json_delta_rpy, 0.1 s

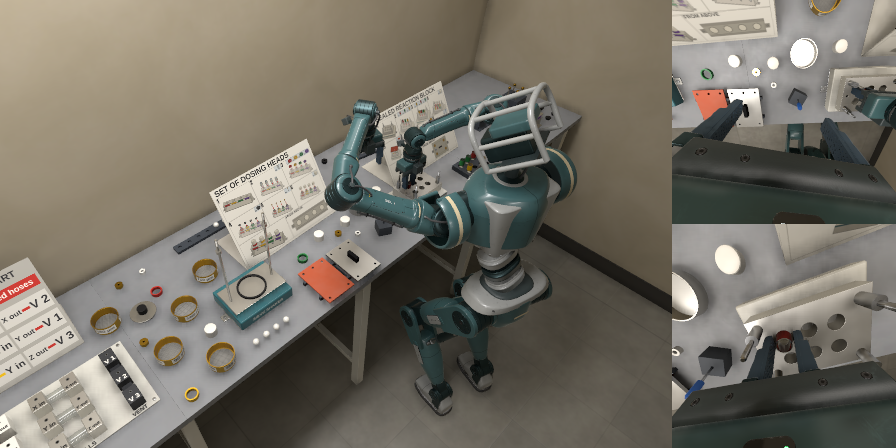R 403 70 920, 0 0 -100, 17 -99 0, 27. L 373 295 1110, 0 -1 -100, 0 -100 1, 110. Base. Camera -699 965 2094, 62 -33 -71, -47 -88 0

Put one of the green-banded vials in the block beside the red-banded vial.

{"right": {"position": {"x": 0.0, "y": 0.0, "z": 2.4}, "grip": 0.32}}
